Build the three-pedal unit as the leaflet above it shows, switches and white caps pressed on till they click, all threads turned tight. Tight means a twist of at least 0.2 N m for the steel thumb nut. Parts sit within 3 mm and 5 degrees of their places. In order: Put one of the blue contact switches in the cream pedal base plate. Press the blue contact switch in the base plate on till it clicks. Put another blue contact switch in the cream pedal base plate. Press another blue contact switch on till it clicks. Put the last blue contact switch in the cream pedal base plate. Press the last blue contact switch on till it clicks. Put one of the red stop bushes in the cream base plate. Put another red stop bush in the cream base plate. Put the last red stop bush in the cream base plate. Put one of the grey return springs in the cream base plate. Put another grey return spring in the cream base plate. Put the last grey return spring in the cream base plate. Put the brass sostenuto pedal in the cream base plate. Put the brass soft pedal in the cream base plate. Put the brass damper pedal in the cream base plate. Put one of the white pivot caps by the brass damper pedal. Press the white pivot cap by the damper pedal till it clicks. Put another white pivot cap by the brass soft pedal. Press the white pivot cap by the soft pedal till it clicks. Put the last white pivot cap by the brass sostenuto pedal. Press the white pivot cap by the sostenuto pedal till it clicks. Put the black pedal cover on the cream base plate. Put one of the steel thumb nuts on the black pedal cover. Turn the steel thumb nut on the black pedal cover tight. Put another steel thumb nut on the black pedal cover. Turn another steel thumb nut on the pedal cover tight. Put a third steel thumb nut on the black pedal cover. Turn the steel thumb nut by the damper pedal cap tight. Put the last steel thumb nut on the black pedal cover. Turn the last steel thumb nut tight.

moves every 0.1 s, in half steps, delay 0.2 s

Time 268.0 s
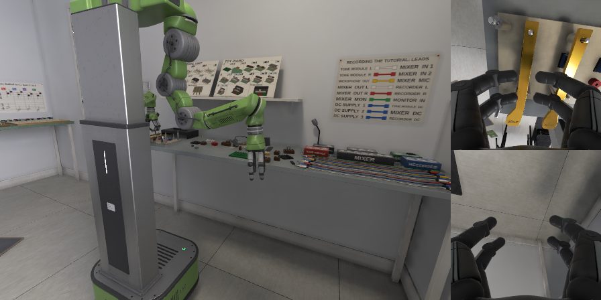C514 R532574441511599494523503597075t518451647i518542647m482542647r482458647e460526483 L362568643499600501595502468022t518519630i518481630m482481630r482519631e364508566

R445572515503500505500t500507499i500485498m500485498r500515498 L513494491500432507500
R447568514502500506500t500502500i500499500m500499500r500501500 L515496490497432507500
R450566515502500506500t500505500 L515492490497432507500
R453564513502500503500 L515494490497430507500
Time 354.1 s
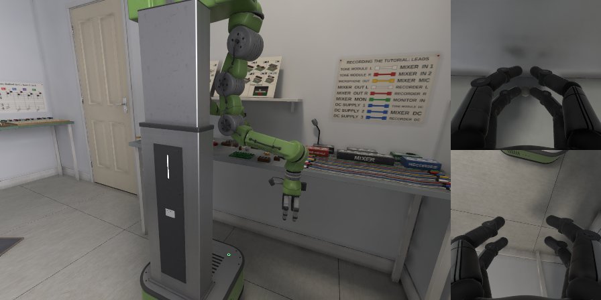C514 R568615441500600500522500598060t518462647i518538647m482538647r482462647e508532485 L540568644530572562590500456010t518513647i518487647m482486647r482514647e466509553

L468498500502494499500m500504499
L450496500500490500500r500496499
L435494503500488500500m500504498
L425494503500486500500
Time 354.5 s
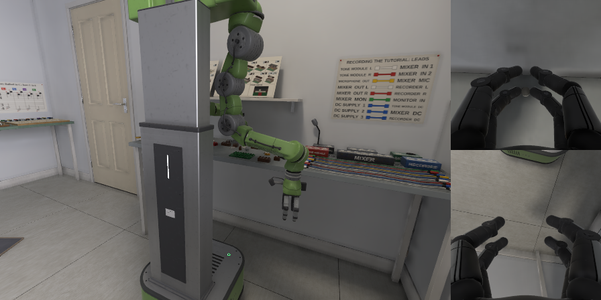C514 R568615441500600500522500598060t518462647i518538647m482538647r482462647e508532485 L535567644529572563591500458010t518513647i518487647m482486647r482514646e463510552

L415494502500482500500m500505498
L401492504500480500500r500495499
L394494504498480501500
L392492505498478501500
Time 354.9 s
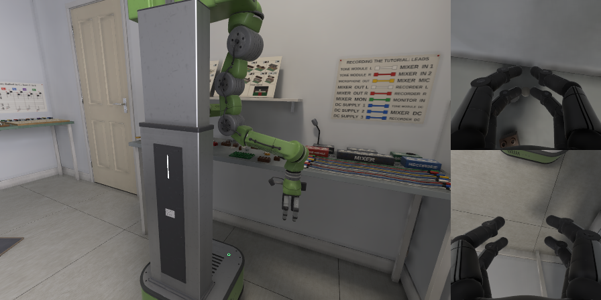C514 R568615441500600500522500597060t518462647i518538647m482538647r482462647e508532485 L518566645522572566595500469010t518513647i518487647m482486646r482514647e455514547

L392492505501478502500r500495498
L392492505501478502500m500505499
Re500502500 L393492503500478500500e466498475
L393492503500478500500r500495498
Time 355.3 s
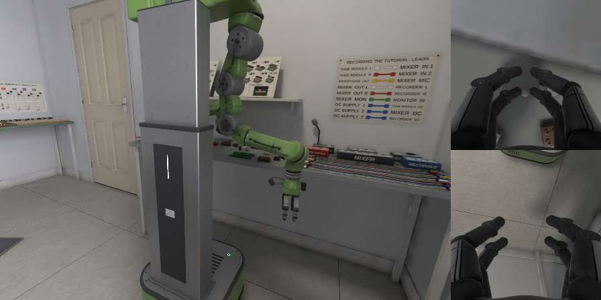C514 R568615441500600500522500597060t518462647i518538647m482538647r482462647e508532485 L495565647512572568599500484010t518513647i518487647m482486646r482514647e445516541

L391492504501478502500
L392492505501478502500
L392492505501478502500m500506498
L392492505501478502500r500495498
